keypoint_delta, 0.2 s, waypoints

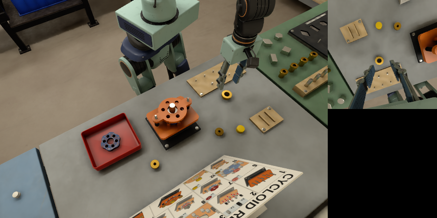R 206 574 474, 0 100 -1, -91 0 -42, 54. Base. Camera 682, -3 85 53, 100 4 0

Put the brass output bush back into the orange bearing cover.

R511530506498501505504501494
